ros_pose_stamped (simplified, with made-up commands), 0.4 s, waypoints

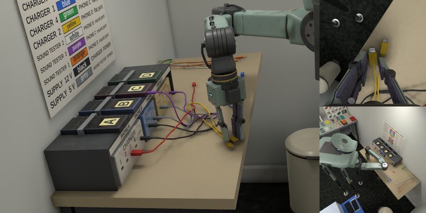R 308 281 823, 0 -1 -100, 19 98 -1, 23. Base. Camera -564 892 1360, 83 -40 -38, -49 -86 -17
pose: {position: {x: 0.3077, y: 0.2807, z: 0.8227}, orientation: {x: 0.096, y: 0.995, z: -0.004, w: 0.002}}
gripper: {position: 0.0229}
base: {forward: 0.0000, left: 0.0000, turn_left: 0.000}

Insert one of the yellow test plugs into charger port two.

pose: {position: {x: 0.3130, y: 0.2826, z: 0.8221}, orientation: {x: 0.040, y: 0.999, z: -0.003, w: 0.001}}
